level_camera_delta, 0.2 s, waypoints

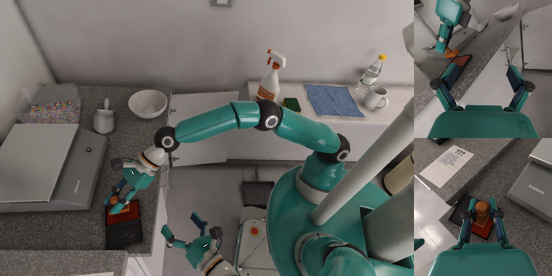R -224 637 298, -61 56 -55, -67 0 74, 23. L -46 686 275, -63 7 78, 72 44 54, 96. Camera 1048, 4 76 65, 100 -5 0

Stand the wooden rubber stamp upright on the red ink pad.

R499511500500500500477 L500500500500500500500
